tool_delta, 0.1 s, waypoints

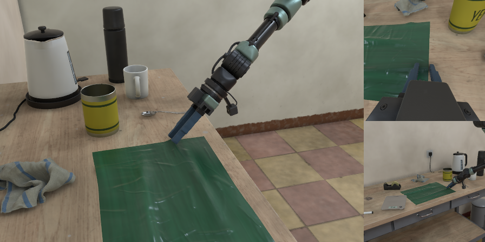R -23 473 833, -65 70 -30, -25 17 95, 27. Camera 490, 0 46 89, 100 1 0

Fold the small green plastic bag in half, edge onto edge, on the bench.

R498496502498500496493
